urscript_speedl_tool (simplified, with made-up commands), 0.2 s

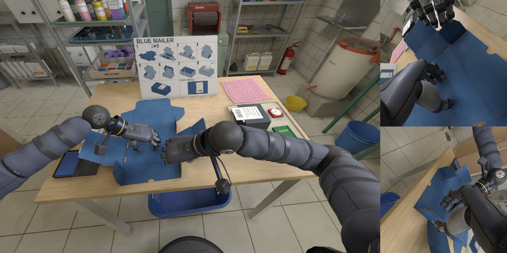R -34 451 266, -6 91 42, -99 0 -14, 36, tips 15 24 125, 21 76 126, 4 73 126, -12 71 121, -28 75 109. L -173 517 351, 0 100 10, -99 1 -14, 46, tips 15 -16 124, 21 -77 125, 4 -78 125, -12 -78 122, -28 -80 109. Base. Camera 535, 0 74 67, 100 0 0

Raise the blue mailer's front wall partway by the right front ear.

right: speedl(in_tool([0.033, -0.002, 0.060, 0.00, 0.00, 0.00]), a=5)
right: rq_move(208)
right: set_thumb([0.000, 0.021, 0.000])
right: set_index([0.000, -0.040, 0.001])
right: set_middle([0.000, -0.039, 0.000])
right: set_ring([0.000, -0.013, 0.000])
right: set_little([-0.001, -0.029, -0.002])
left: speedl(in_tool([0.000, 0.000, 0.000, 0.00, 0.00, 0.00]), a=5)
left: rq_move(133)
left: set_thumb([0.000, 0.001, 0.005])
left: set_index([0.000, 0.000, 0.000])
left: set_middle([0.000, 0.000, 0.000])
left: set_ring([0.000, 0.000, 0.000])
left: set_little([0.000, 0.000, 0.000])
set_base([0.000, 0.000, 0.00])
